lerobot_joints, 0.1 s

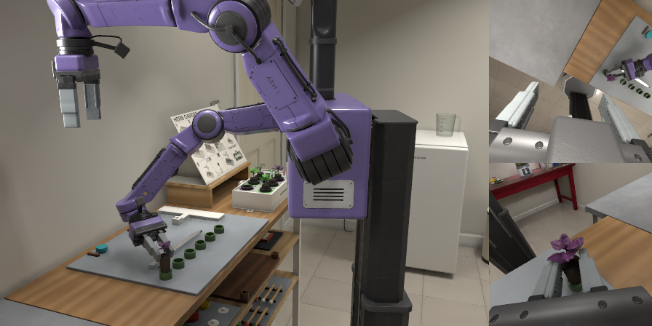R joints 90 1 21 52 63 -103 72, 461 -12 80, -62 69 -37, 75 66 0, 28. L joints 154 13 22 69 15 -110 51, 544 219 484, 0 0 -100, 0 -100 0, 94. Torso joints 822. Base. Camera 153 1105 613, 7 -97 -24, -100 -7 -1
{"right_j1.pos": 89.8, "right_j2.pos": 0.9, "right_j3.pos": 20.9, "right_j4.pos": 52.1, "right_j5.pos": 62.6, "right_j6.pos": -102.9, "right_j7.pos": 72.4, "right_grip.pos": 30, "left_j1.pos": 154.2, "left_j2.pos": 12.5, "left_j3.pos": 22.2, "left_j4.pos": 68.9, "left_j5.pos": 15.4, "left_j6.pos": -110.1, "left_j7.pos": 51.0, "left_grip.pos": 100, "t1.pos": 821.8, "forward.pos": 0.0, "left.pos": 0.0, "turn_left.pos": 0.0}

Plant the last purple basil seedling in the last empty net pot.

{"right_j1.pos": 96.5, "right_j2.pos": 5.1, "right_j3.pos": 20.4, "right_j4.pos": 58.7, "right_j5.pos": 61.3, "right_j6.pos": -107.6, "right_j7.pos": 73.2, "right_grip.pos": 25, "left_j1.pos": 154.2, "left_j2.pos": 12.5, "left_j3.pos": 22.2, "left_j4.pos": 69.0, "left_j5.pos": 15.4, "left_j6.pos": -110.1, "left_j7.pos": 51.1, "left_grip.pos": 100, "t1.pos": 821.9, "forward.pos": 0.0, "left.pos": 0.0, "turn_left.pos": 0.0}
